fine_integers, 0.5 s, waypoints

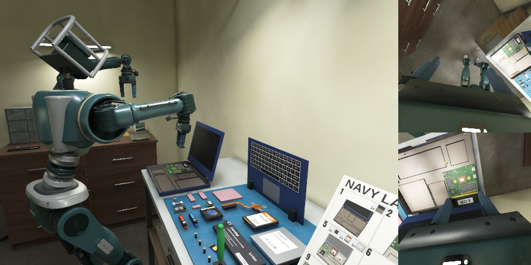R 529 -123 149, -15 10 -98, 50 87 1, 62. L 472 250 406, 0 0 -100, 0 -100 0, 110. Base. Camera -380 -999 490, 76 62 -21, 63 -78 -1
52895,-12329,14872,-7683,-28713,-804,6150,47156,24960,40631,31414,22,6,11000,0,0,0

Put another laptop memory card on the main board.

52815,-11037,5277,-7548,-28767,-775,4760,47171,24960,40624,31413,22,2,11000,2,4,0
